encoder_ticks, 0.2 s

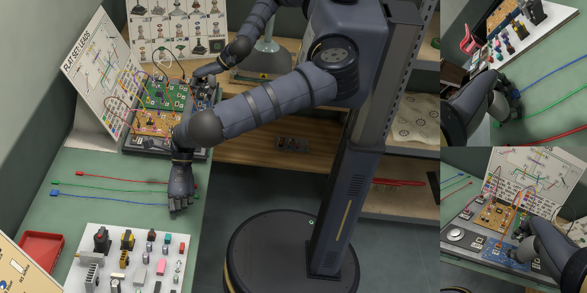R joints 41 60 -82 130 7 -62 98, 418 -159 875, 8 27 -96, 99 -10 6, 13, tips 15 27 124, 15 66 126, 6 43 74, -10 41 65, -22 39 59. L joints 73 27 -125 89 -116 85 -9, 445 248 756, 0 0 -100, 7 -100 0, 9, tips 18 -29 106, 18 -63 108, 7 -43 74, -10 -40 66, -21 -40 59. Torso joints 756. Base. Camera 308 1279 1899, 1 -76 -65, -99 -8 7
2516,2729,1112,3530,2128,1348,3160,13,15,27,124,15,66,126,6,43,74,-10,41,65,-22,39,59,2884,2351,627,3061,727,3019,1946,9,18,-29,106,18,-63,108,7,-43,74,-10,-40,66,-21,-40,59,756,0,0,2048

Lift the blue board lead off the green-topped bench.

2557,2775,1124,3584,2190,1334,3141,12,15,27,124,15,66,126,6,43,73,-10,41,65,-21,39,59,2883,2350,627,3060,727,3018,1945,0,18,-33,104,19,-59,106,7,-43,71,-10,-40,63,-21,-40,56,756,0,0,2048
